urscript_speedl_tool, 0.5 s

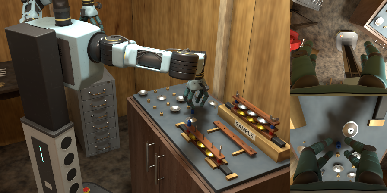R 212 749 1294, 0 100 0, -91 0 -40, 26, tips 19 -21 131, 19 21 131, -19 21 131, -19 -21 131. L -288 498 1615, 0 100 0, 81 0 -59, 112, tips 19 66 131, 19 -66 131, -19 -66 131, -19 66 131. Base. Camera 831, -1 48 88, 100 2 0

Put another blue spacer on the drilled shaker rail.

speedl(in_tool([0.000, -0.001, 0.032, 0.00, 0.00, 0.00]), a=5) # right
rq_move(196) # right
set_thumb([0.000, 0.000, 0.000]) # right
set_index([0.000, 0.000, 0.000]) # right
set_middle([0.000, 0.000, 0.000]) # right
set_ring([0.000, 0.000, 0.000]) # right
speedl(in_tool([0.001, 0.000, 0.000, 0.00, 0.00, 0.00]), a=5) # left
rq_move(0) # left
set_thumb([0.000, 0.000, 0.000]) # left
set_index([0.000, 0.000, 0.000]) # left
set_middle([0.000, 0.000, 0.000]) # left
set_ring([0.000, 0.000, 0.000]) # left
set_base([0.000, 0.000, 0.000])
